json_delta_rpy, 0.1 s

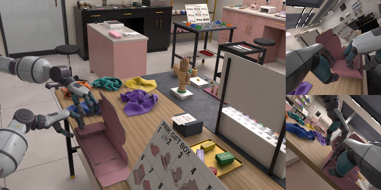R 437 33 70, 57 -5 -82, 81 19 55, 37, tips 22 30 153, 30 88 155, 6 86 154. L 519 85 119, 19 -33 -93, -52 77 -37, 44, tips 21 -26 153, 30 -90 155, 6 -90 154. Base. Camera 223 -1066 794, 42 80 -44, 89 -45 3

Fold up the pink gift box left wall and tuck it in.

{"right": {"grip": 0.18}, "left": {"position": {"x": -1.6, "y": -5.4, "z": -5.1}, "rotation": {"roll": 4.9, "pitch": -2.4, "yaw": -6.3}}}
